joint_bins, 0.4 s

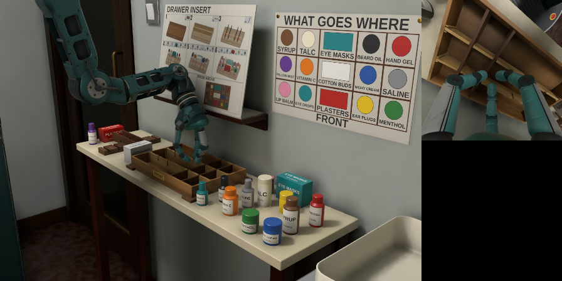R joints -13 7 89 -41 -92 -96, 434 2 888, 1 -3 -100, -28 96 -3, 19, tips 0 -19 152, 15 9 152, -15 9 152. Torso joints 826. Base. Camera -54 -1131 1335, 41 86 -31, 90 -44 -1

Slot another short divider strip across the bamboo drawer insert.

93 114 149 131 134 111 37 128 128 128 128 128 128 128 128 128 128 128 128 128
